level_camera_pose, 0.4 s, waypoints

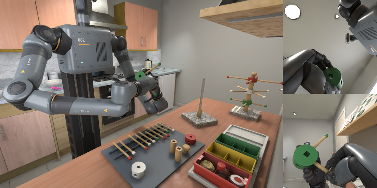R 38 178 689, 18 52 83, 80 -57 18, 2, tips 15 38 123, 24 57 125, 6 57 125, -14 43 56. L 2 142 741, -60 -47 -65, -12 85 -51, 46, tips 18 -15 124, 26 -78 125, 6 -77 125, -14 -43 56. Base. Camera 474, 0 30 95, 100 0 0
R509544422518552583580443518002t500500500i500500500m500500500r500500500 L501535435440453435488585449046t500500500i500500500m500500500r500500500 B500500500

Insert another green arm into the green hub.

R509544423518551584581444517000t509539478i498478489m500482490 L501536435440453435488586450031t503459487i499523495m499522492
